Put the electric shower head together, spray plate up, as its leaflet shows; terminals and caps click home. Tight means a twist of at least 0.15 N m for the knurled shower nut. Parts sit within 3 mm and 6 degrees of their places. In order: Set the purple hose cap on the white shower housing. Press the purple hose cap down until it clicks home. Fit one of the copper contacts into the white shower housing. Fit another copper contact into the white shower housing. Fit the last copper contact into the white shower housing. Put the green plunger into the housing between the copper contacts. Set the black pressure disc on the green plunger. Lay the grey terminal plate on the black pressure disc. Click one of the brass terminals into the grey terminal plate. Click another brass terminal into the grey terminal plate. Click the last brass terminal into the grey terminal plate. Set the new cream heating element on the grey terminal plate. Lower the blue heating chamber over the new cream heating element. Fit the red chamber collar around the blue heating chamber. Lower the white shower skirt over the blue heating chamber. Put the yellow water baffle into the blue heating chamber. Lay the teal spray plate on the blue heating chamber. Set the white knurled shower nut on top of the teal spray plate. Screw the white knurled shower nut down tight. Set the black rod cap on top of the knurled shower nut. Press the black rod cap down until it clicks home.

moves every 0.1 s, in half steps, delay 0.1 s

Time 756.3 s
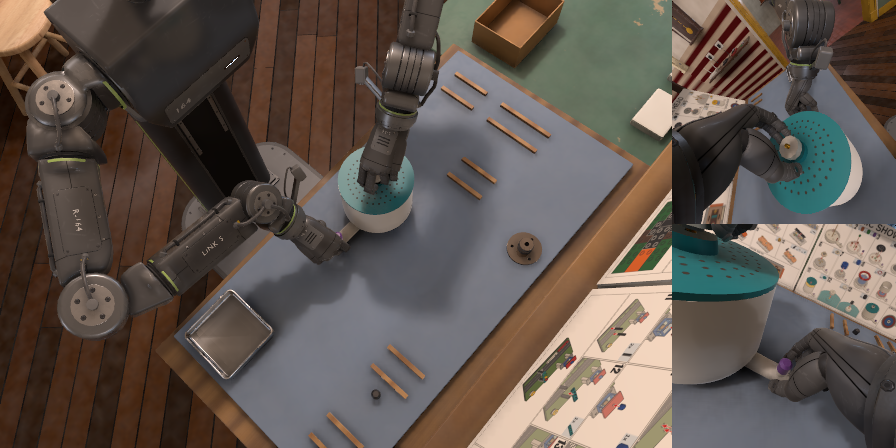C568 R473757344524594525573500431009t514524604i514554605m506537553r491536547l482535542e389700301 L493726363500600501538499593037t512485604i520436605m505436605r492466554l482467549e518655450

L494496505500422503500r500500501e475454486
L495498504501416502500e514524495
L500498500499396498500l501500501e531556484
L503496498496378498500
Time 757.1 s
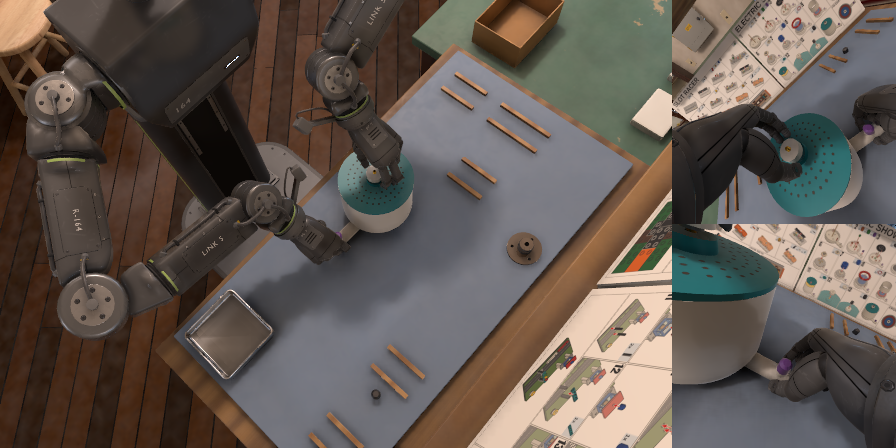C568 R473757344524594525573500431009t514524604i514554605m506537553r491536547l482535542e389700301 L492726363498600499422499563037t512485604i520436605m505436605r492466556l482467550e514648437

L498496501500390497500e390424395
L498496501500418497500e413450425
L500498503502452499500
hold
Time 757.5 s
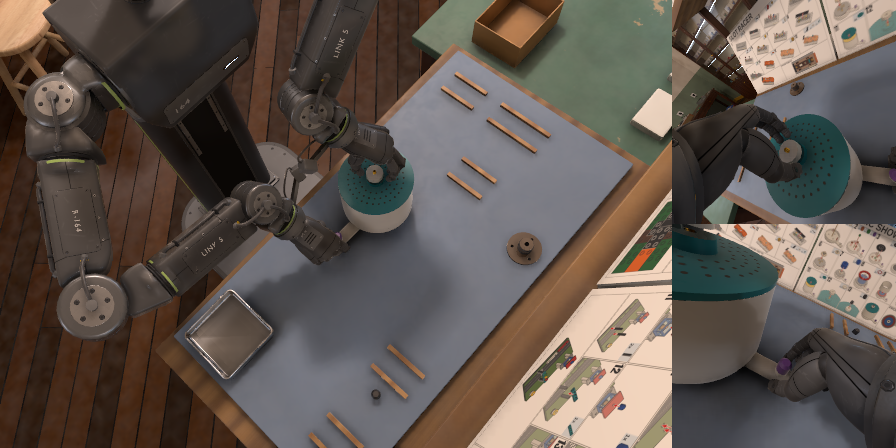C568 R473757344524594525573500431009t514524604i514554605m506537553r491536547l482535542e390700301 L492726363500600499400500505037t512485604i520436605m505436605r492466556l482467550e495634417

hold
hold
hold
Lt500495500i500504500m500505500
L501498502502502499500
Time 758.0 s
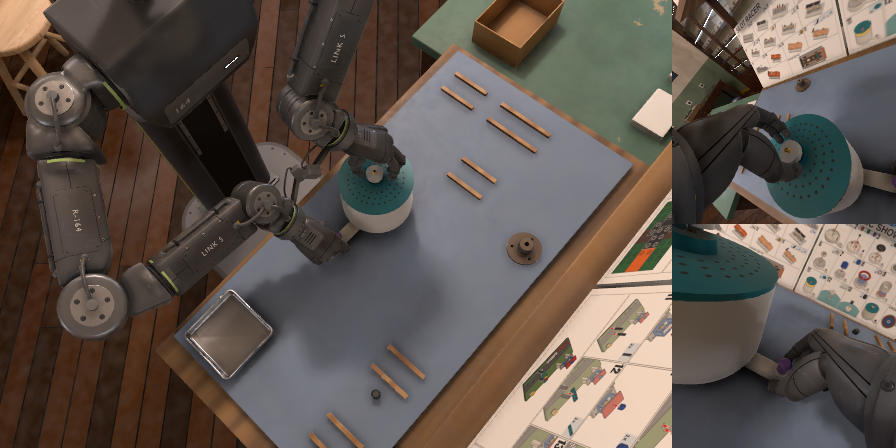C568 R473757344524594525573500431009t514524604i514554605m506537553r491536547l482535542e389700301 L492726363500600500400500502035t512484604i520437605m505437605r492466556l482467550e495634417

Lt500495500i500504500m500505500
L503498500500508500500t500501500i500504500m500505500
L503500500500526500500i500504500m500505500
L501500502500552500500i500504500m500505500
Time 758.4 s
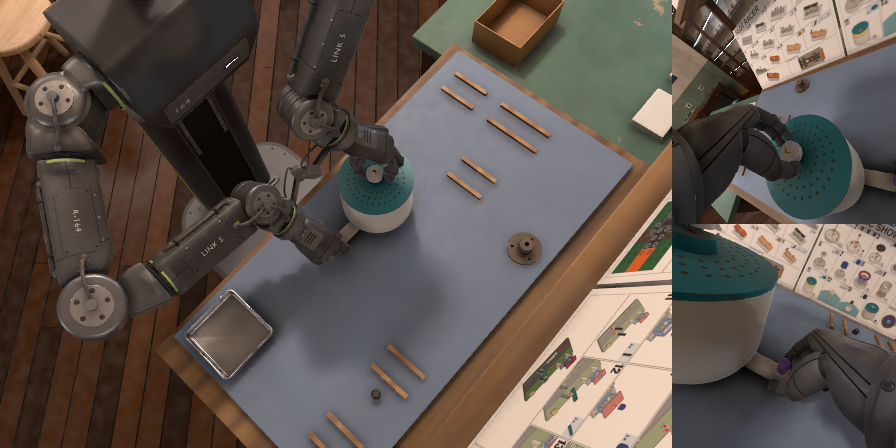C568 R473757344524594525573500431009t514524604i514554605m506537553r491536547l482535542e389700301 L493726363500600500400500508028t512484605i520443605m505444605r492466556l482467550e496634418

L498500501500586500500t500499500i500504500m500505500e546510561
L496498501500612500500i500504500m500505500e587548595
L496498501498626501500i500504500m500499500e614592622
R500498503 L498498501498630501500t500497499i499500500m500501499e606604630
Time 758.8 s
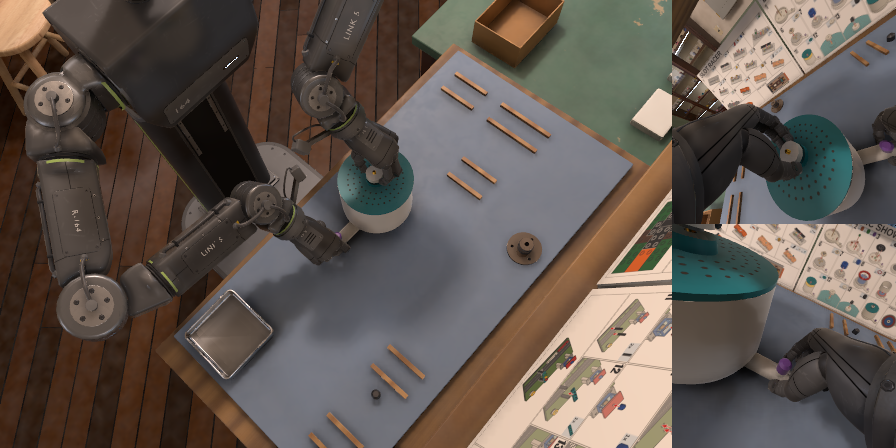C568 R473757344524594525573500431009t514524604i514554605m506537553r491536547l482535542e389700301 L492726363500600501422499563025t513484605i520446605m505447606r492466556l482467550e508640432

L500500503497632500500t500491498i499502499m500505498r500500499l500500499e577596622
L498500504497632500500t500486497i499505498m500508497r500500497l500500498e550580600
L497498502498626501500t500484497i499508498m500508497e530556570
L498498501498618501500t499485497m500509497l500500498e523552543
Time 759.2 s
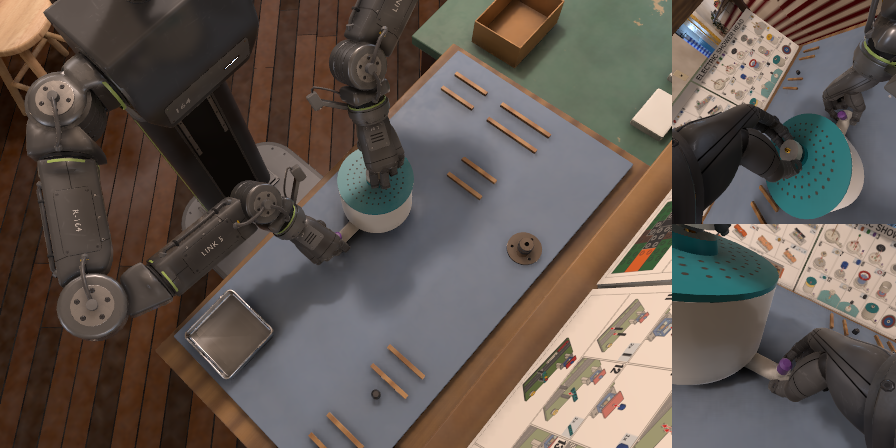C568 R473757344524594525573500431009t513524604i514554605m506537553r491536547l482535542e389700301 L492726363500600502489498599023t514481604i520446605m505447605r492466553l482467548e518654450

L499498498497614502500r500500498l501500498e526578525
L499498498497614502500r500500498
L498498501498620504500m499509496r500500498l500500498
L497498502498626504500
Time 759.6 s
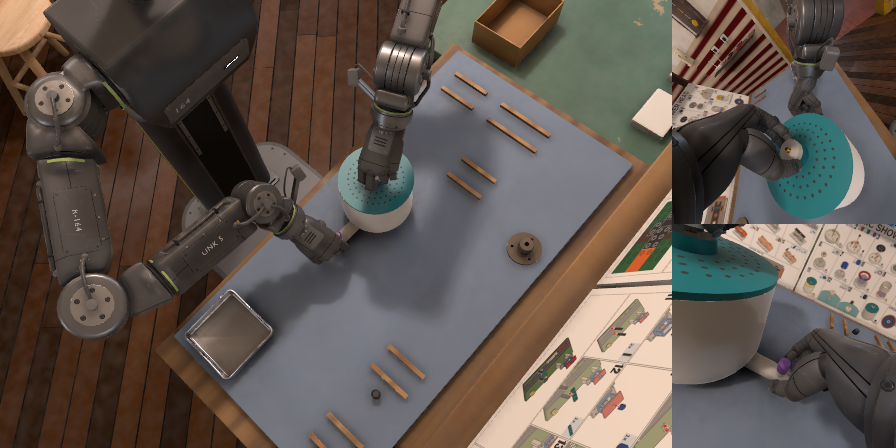C568 R473757344524594525573500431009t514524604i514554605m506537553r491536547l482535542e389700301 L492726363502600501555498584022t514481604i520446606m505447606r492466551l483467546e522667452

L495498504498632504500t498486497r500500498l500500498e504556429
L495498504500634503500e494530409
L495498504501628504500i499509497r500500498l500499498e484504399
L495498504502610503500e476476405
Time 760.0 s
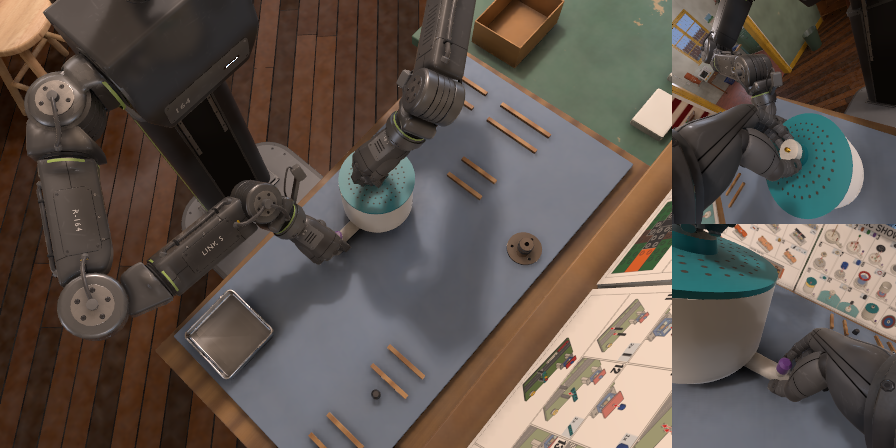C568 R473757344524594525573500431009t514524604i514554605m506537553r491536547l482535542e390700301 L492726363501600499595499530022t514481604i520446606m505447605r492466549l482467544e523673443

L497498502501582502500e473458425
L500496503500546500500i499508498r500499499l500499499
hold
hold
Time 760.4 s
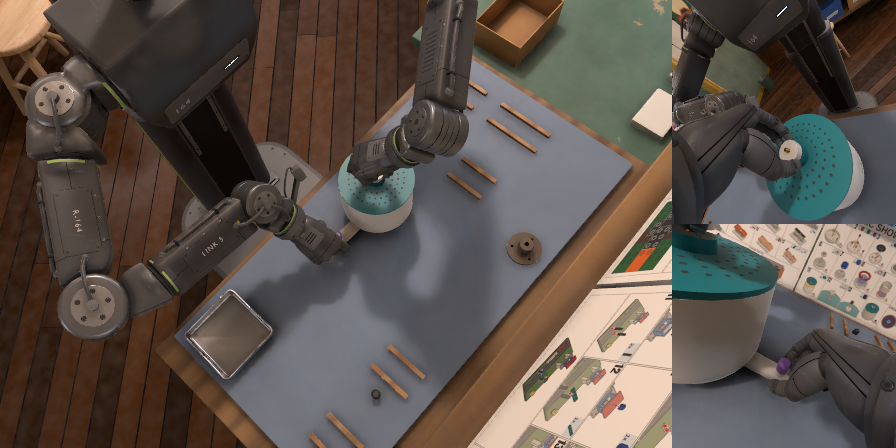C568 R473757344524594525573500431009t514524604i514554605m506537553r491536547l482535542e390700301 L492726363500600499599500485022t513481604i520446605m505447606r492465548l482465543e519668430

hold
Lr499499499
L498498501503500500500t500492499i499504499m500505498r500499500
Rt499515496 L498500501t500499500i500501500m500501500r500500501
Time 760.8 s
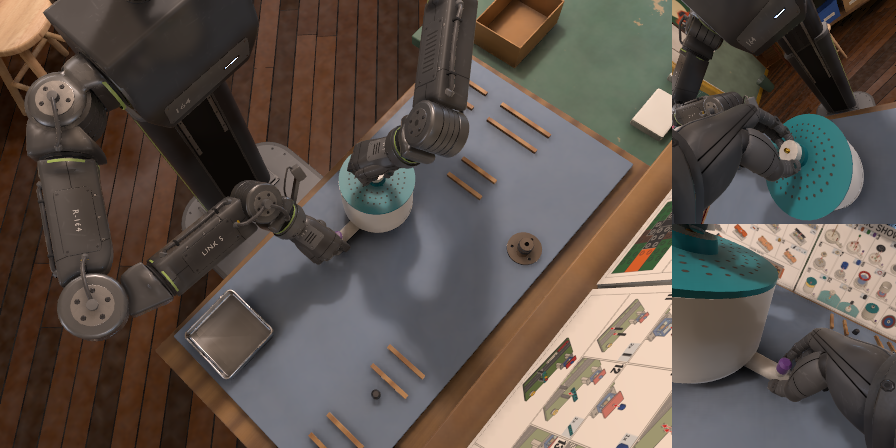C568 R473757344524594525573500431009t514524604i514554605m506537553r491536547l482535542e389700301 L492726364500600499599500484023t513481605i520446606m505446606r492465547l482465543e519668429

L500500500503498500500t500501500i500499500m500499500r500501500
L500500500503496500500t500502500i500499500m500499500
L500500500503484500500t500502500i500499500m500499500
L500500500502464499500t500503500i500498500m500499500
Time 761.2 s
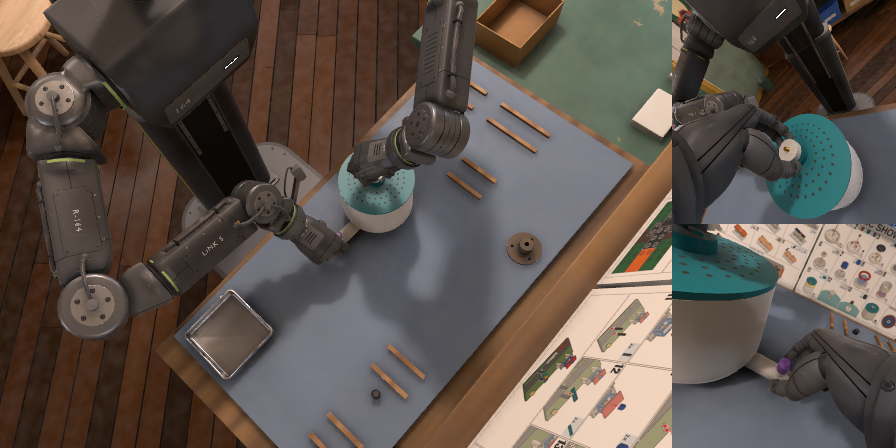C568 R473757344523594525573500431009t514524605i514554605m506537553r491536547l482535542e390700301 L492726363500600501599500487027t512483605i521443606m505443606r492466547l482465543e519668429

L500500503500434500500t500505500i500492499m500492499r500500503l500501501e512490549
L500498503500404500500t500503500i499491499m500492499l500502504
L498498504500382500500t500500499i499494499r500501506l500501503e509466588
L497498502500372500500t500498500i499499500m500499500
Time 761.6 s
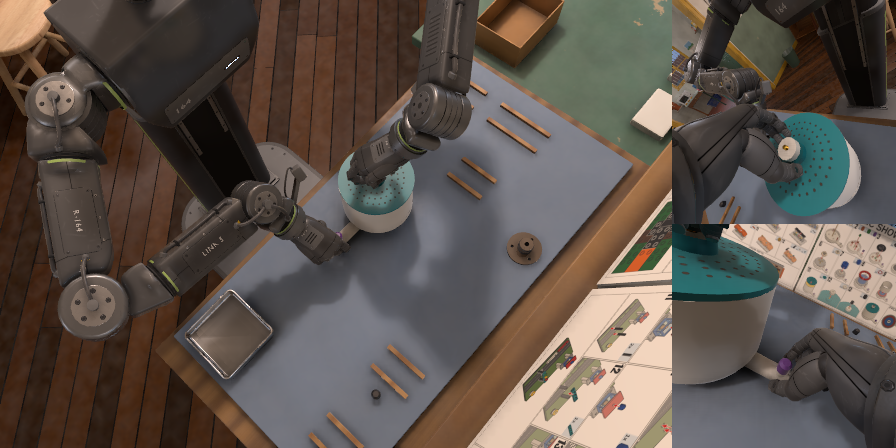C568 R473757344523594525573500431009t513524605i514554605m506537553r491536547l482535542e389700301 L493726363500600501596499527039t512487605i520435605m505436605r492466550l482467545e520667437

L497496502498370501500l500499503e492446576
L497496500498374501500i500502500r500500502e484440552
L494496499496384501500
L494496499497400502500l501501502e448388487
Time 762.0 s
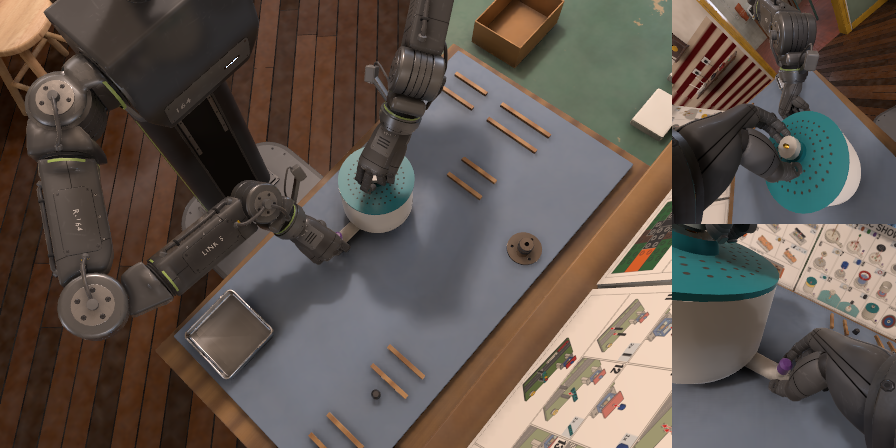C568 R473757344523594525572500431009t513524605i514554605m506537553r491536547l482535542e389700301 L493726364500600502550499587036t513485605i520436605m505436605r492467554l481466548e519658450

L492496503498414501500e453410478
L492498503500422503500e484472489
L496498501500412500500e520538497
L502498499497392500500e527558480
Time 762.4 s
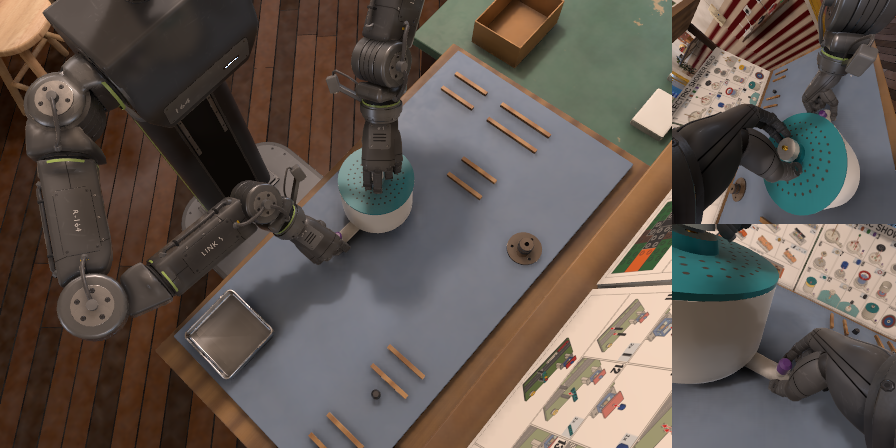C568 R473757344524594525573500431009t513524605i514554605m506537553r491536547l482535542e390700301 L492726364499600501500499600036t513485605i520437605m505436605r492467555l482467550e513643448

L503496498496374498500
L500494497496368498500e485496411
L496496498499366498500e454460382
L496498498500368497500e416426368
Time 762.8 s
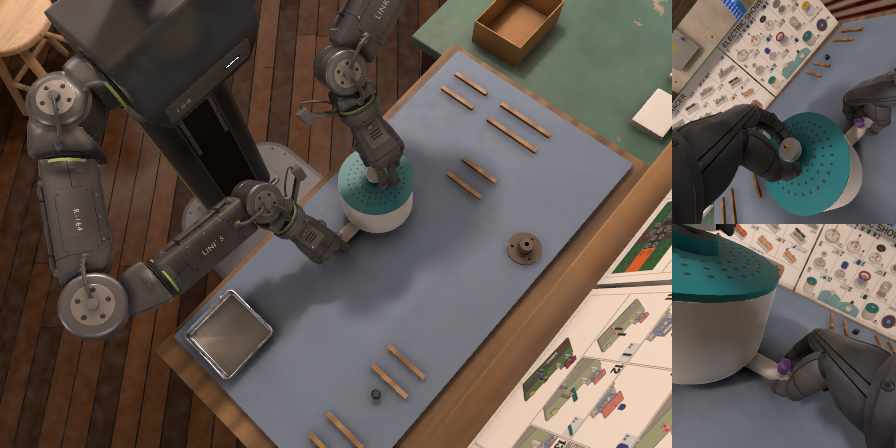C568 R473757344523594525572500431009t513524605i514554605m506537553r491536547l482535542e389700301 L492726364498600500433499574036t512485605i520437605m505436605r492467555l482467550e515650441

L497498500500378497500e392414376
L498496501500394497500e394428400
L500496503500424497500e422456433
hold
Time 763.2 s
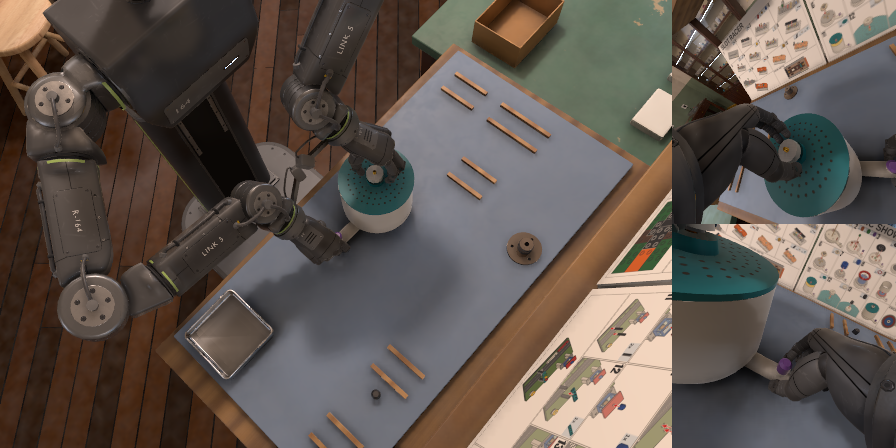C568 R473757344524594525573500431009t513524605i514554605m506537553r491536547l482535542e390700301 L492726363500600499400500509036t512485605i520437605m505436605r492467555l482467550e497635418

hold
L500498503500496500500
hold
Lt500499500m500501500
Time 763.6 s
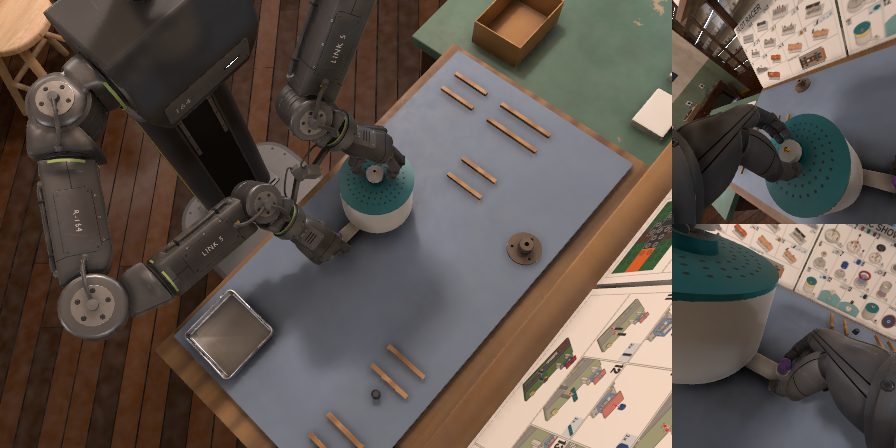C568 R473757344523594525573500431009t513524605i514554605m506537553r491536547l482535542e390700301 L492726363500600499400500502036t513485605i520437605m505436605r492467555l482467550e495635417

Lt500495500i500504500m500505500
L501500502503502500500
L504500502t500495500i500504500m501505500
Lt500500499i500504500m501505500
L504500502500518500500t500500499i500504501m500505500
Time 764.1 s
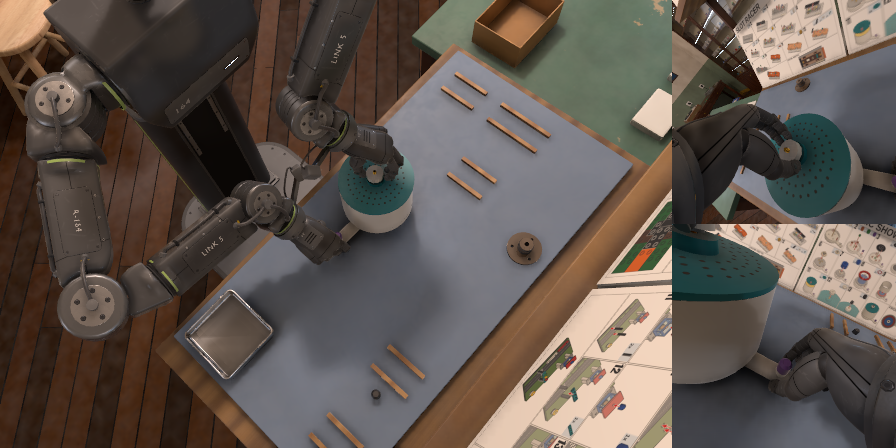C568 R473757344524594525573500431009t513524605i514554605m506537553r491536547l482535542e390700301 L492726363500600500400500503028t513482605i520441605m505442605r492467555l482467550e496635417

L503500500500542500500t500499500i500504501m500506500
L500498500500574500500t500499500i500505500m500506500
L498498501500602500500t500499500i500507500m500506500e570530580
Rt501514495 L496500501500622500500t499499500i500507500m500500499e603570610
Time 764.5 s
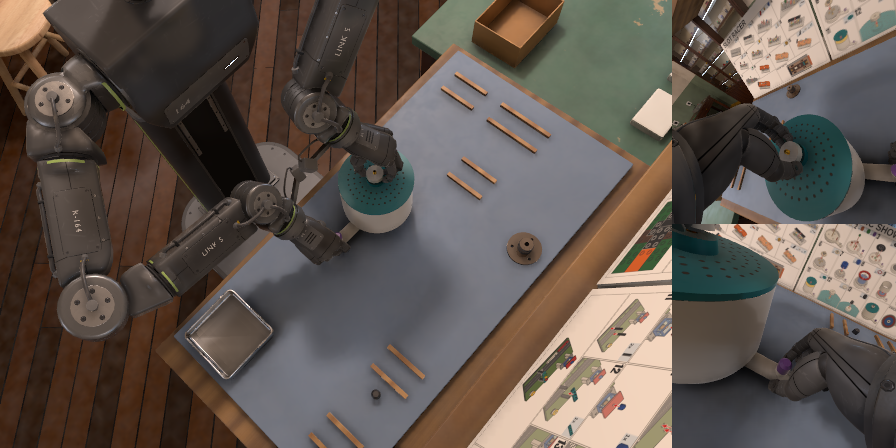C568 R473757344524594525573500431009t513524605i514554605m506537553r491536547l482535542e390700301 L493726363500600501405500531025t514484605i520447606m506448606r492467555l482467550e501636424

L496500501498630501500t499497500i500502500m500503499e608598626
L497500502498632501500t499491499i499504498m500506498e588598627
L498500504498634501500t500485497i499506497m499508497r500500498l500500498e558578609
L496500505497628500500t500483496i498509497m499510496
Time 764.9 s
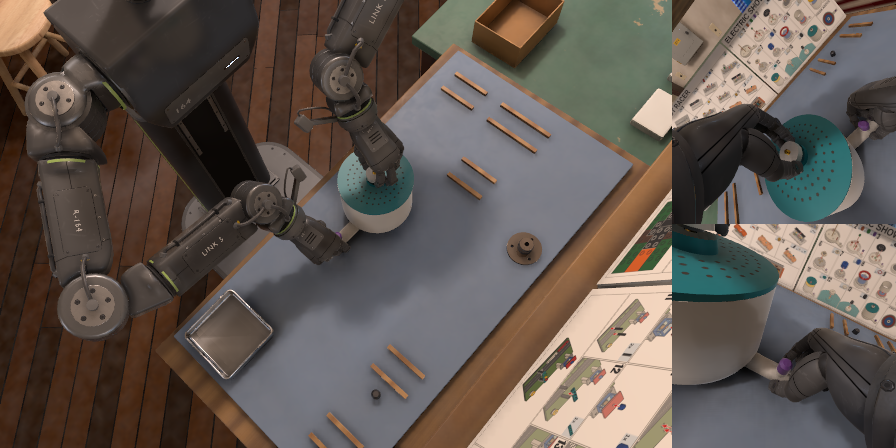C568 R473757344523594525572500431009t513524604i514554605m506537553r491536547l482535542e389700301 L492726363499600502445498583023t514484605i520448606m506448606r492467555l482467550e514647440

L497500502497620500500t499484496i498509497r500500497
L497498500496612501500l501500498e522554529
L500498500497612502500r500500498e532592516
L500498503497618502500r500500498l500500498
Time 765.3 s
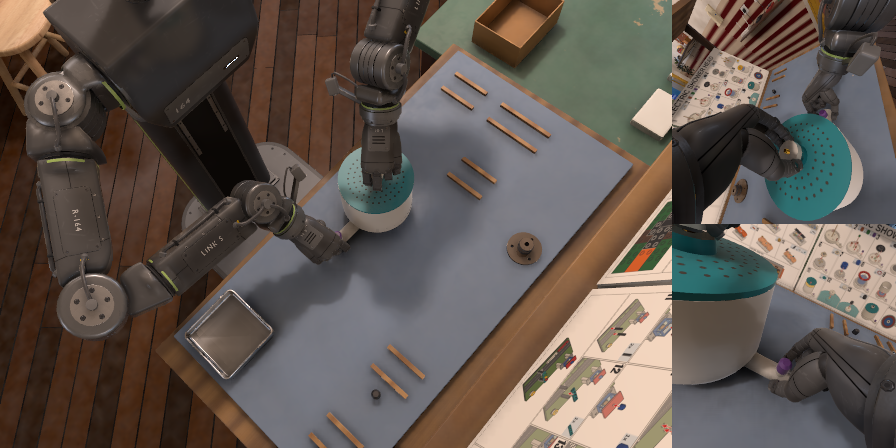C568 R473757344524594525573500431009t514524604i514554605m506537553r491536547l482535542e390700301 L492726363501600502523498597022t515482605i520448606m505448606r492467552l483467547e520659452

L498498504498624504500
L498498504498630504500t498485497r500500498l500500498
L497500502500634503500e500546420
L498498504500634503500e490524407
